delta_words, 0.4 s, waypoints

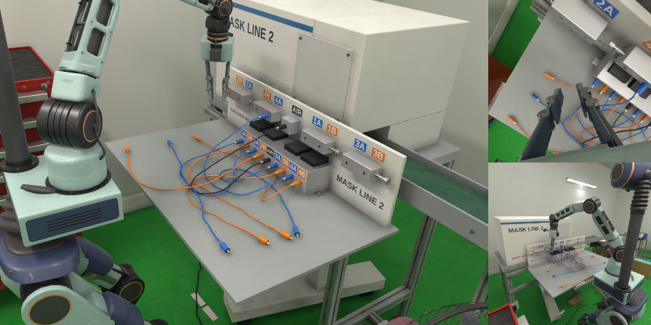R -62 508 1396, 1 100 9, 99 0 -10, 30. Base. Camera 696, 2 48 88, 100 -5 0

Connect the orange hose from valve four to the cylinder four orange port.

R left 45 down 54 away 22 ccw 26
